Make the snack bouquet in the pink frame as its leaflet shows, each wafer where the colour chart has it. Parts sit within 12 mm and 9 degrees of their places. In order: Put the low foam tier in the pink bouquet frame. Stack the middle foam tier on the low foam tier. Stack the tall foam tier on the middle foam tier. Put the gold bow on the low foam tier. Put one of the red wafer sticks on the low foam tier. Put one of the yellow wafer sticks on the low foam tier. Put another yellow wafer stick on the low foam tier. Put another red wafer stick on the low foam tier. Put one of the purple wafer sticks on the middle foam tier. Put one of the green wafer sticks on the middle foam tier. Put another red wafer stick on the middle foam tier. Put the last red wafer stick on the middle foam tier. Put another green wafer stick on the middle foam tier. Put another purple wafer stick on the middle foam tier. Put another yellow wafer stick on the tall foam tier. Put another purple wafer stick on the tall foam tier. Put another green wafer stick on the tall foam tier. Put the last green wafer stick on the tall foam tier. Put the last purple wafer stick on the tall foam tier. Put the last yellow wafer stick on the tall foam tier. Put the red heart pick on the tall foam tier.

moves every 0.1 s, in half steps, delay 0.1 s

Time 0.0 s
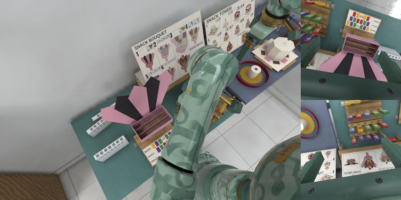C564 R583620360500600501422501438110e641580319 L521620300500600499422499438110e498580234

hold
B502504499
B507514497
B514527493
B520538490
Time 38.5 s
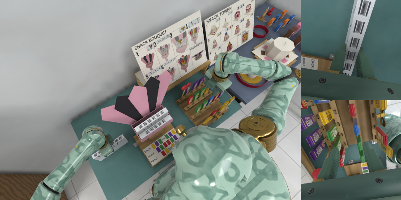C564 R561677348500600500557500418044e630645344 L432703285499600500441500581020e403636220

L514398504499502498500e508436506
L514400504
L512400505
L512400505
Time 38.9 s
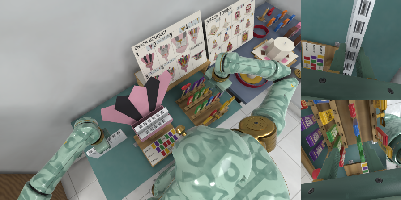C564 R561678348500600500557500418044e630645344 L435681286500600501442500582020e404623221

L516400505
L527406512500502500500
L541418523
L558448538
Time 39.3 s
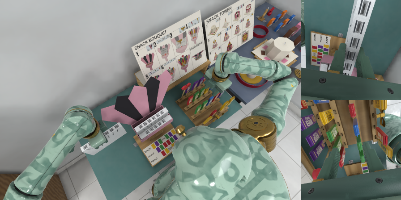C564 R561677348500600500557500418044e630645344 L439657288500600501443500582020e408610223

L574478550
L582502554
L583516556
L583520556
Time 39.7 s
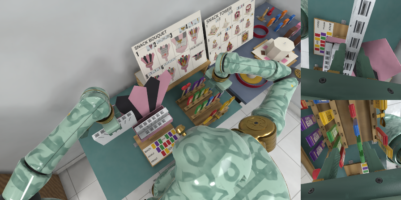C564 R561678348500600500557500418044e630645344 L454650298500600500443500582020e415602238

L582520554
L580520552
L575520552
L562516543
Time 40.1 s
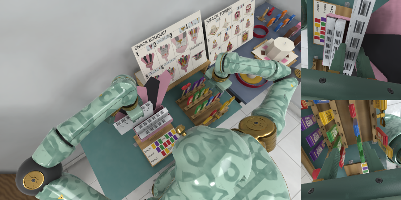C564 R561677348500600500557500418044e630645344 L472655311500600500443500582020e426600256

L548512531
L526506517
hold
hold
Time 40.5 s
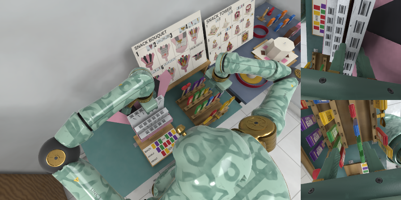C564 R561678348500600500557500418044e630645344 L483657318500600500443500582020e433601265

hold
L501502496
L502504493
L500510494
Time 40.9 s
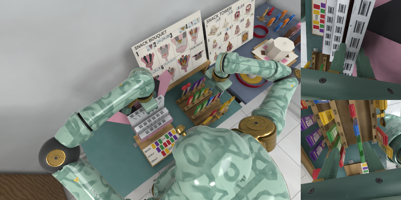C564 R561677348500600500557500418044e630645344 L483657318501600500443500582020e433601265

L501516497
L502520499
L502522499
L499524498
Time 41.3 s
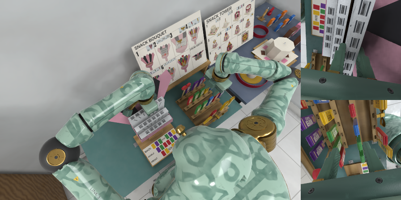C564 R561678348500600500557500418044e630645344 L483661317501600500443500582020e432603265

L499524498
L499522498
L501522497
L502520499
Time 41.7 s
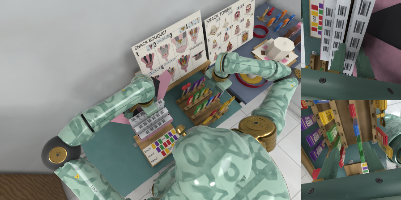C564 R561677348500600500557500418044e630645344 L483666317501600500443500582020e431606266

L502516499
hold
L499502498
hold
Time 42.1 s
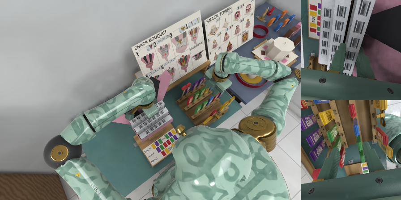C564 R561678348500600500557500418044e630645344 L483670317500600500443500582020e431608267

hold
L500498500500500500514
hold
hold
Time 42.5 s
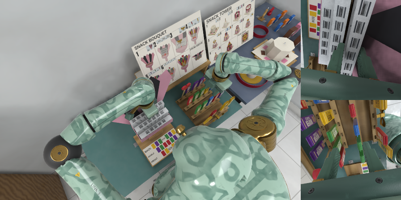C564 R561677348500600500557500418044e630645344 L483670317500600500443500582034e431608267

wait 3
R499496498 L501496497
R501490497e501488497 L501490497e501490497
R502482499e505476494 L501480497e505482494
R501472497e505466494 L501472497e506474492
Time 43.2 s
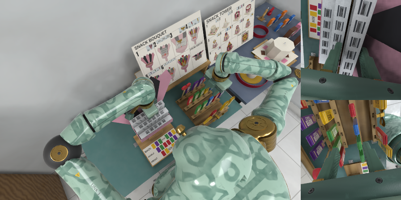C564 R561677348500600500557500418044e630644344 L483669317500600500443500582034e431607267

R501464497e503462495 L501466497e508468491
R500456500e502458493 L500456500e509460489
R499450498e500454494 L502450499e511454488
R501444497503500501500e501450496 L501444497e511450488
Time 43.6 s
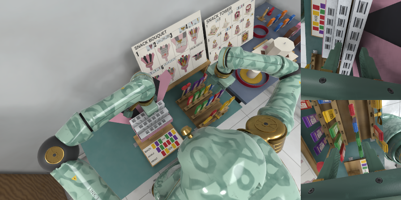C564 R561670348500600500557500418044e630636343 L483662317501600500443500582034e433600265

R499450498e501454496 L499450498e509456489
R499458498500500500500e499460496 L499458498e507462489
R500462500e501462496 L500464500502500499500e508464491
R500464500e501462496 L500464500e506466494
